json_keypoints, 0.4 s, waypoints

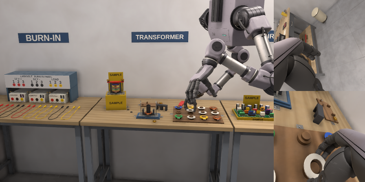R 97 -333 35, 0 0 -100, 50 -87 0, 54, tips 15 11 125, 23 80 126, 5 79 126, -11 41 61, -27 39 55. L 361 395 352, -16 28 -95, -99 -2 16, 96, tips 15 12 123, 26 -105 124, 5 -106 125, -16 -106 122, -40 -102 103. Base. Camera 866 1434 686, -20 -95 -26, -98 21 -2
{"right": {"points": [97.5, -332.9, 155.4, 79.1, -300.9, 35.4, 115.7, -364.8, 35.3], "thumb": [15.1, 11.1, 124.7], "index": [23.5, 79.9, 125.5], "middle": [5.0, 79.4, 125.7], "ring": [-11.5, 40.8, 61.0], "little": [-27.3, 38.6, 55.0]}, "left": {"points": [380.2, 361.7, 465.1, 303.5, 394.1, 361.0, 417.9, 396.5, 342.1], "thumb": [15.0, 12.0, 123.1], "index": [25.9, -105.4, 124.4], "middle": [5.0, -106.2, 125.3], "ring": [-16.1, -106.4, 121.7], "little": [-39.7, -102.0, 103.2]}, "base": [0.0, 0.0, 0.000]}

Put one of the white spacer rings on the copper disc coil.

{"right": {"points": [192.3, -346.2, 261.8, 179.5, -319.2, 141.8, 204.8, -373.0, 141.8], "thumb": [15.2, 15.4, 124.6], "index": [23.6, 78.2, 125.4], "middle": [5.0, 77.3, 125.4], "ring": [-11.3, 40.1, 61.6], "little": [-27.1, 38.8, 54.9]}, "left": {"points": [380.0, 361.6, 465.1, 303.3, 394.1, 361.0, 417.8, 396.4, 342.2]}, "base": [0.1, 0.1, 0.000]}
